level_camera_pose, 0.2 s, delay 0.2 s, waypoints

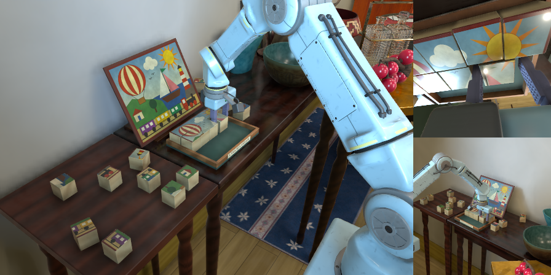R 32 554 890, 0 100 0, 60 0 80, 48. Base. Camera 595, 1 57 82, 100 -1 0
R508639472500600500560500580048 B500500500

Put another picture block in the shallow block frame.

R508631472500600500559500580048
